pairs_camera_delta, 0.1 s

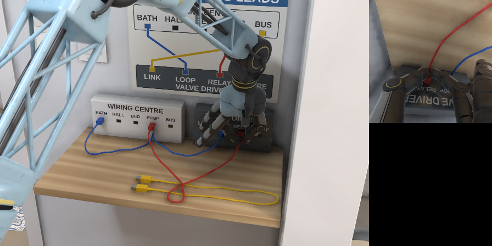R 147 35 1196, 2 72 69, -100 -4 7, 0, tips 0 -16 176, 30 105 172, 0 7 178, -30 100 174. Camera 626, 1 -90 -44

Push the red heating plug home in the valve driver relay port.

position x=+0 y=+0 z=-1 rotation rx=-0.1 ry=-0.1 rz=+0.0 grip=-1 thumb thumb_x=+0 thumb_y=+9 thumb_z=-4 index index_x=+0 index_y=+7 index_z=-4 middle middle_x=+0 middle_y=-14 middle_z=-8 ring ring_x=+0 ring_y=+1 ring_z=-1
